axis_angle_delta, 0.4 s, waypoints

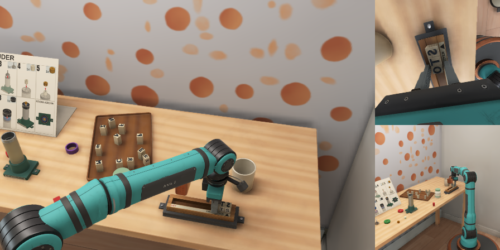R 159 -622 62, 0 0 -100, -78 62 0, 33. Camera -550 -185 1118, 69 -33 -65, -44 -90 -1

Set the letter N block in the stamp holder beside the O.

position: 2.4 0.6 7.1; rotation: 0.02 0.05 -1.00 0.5
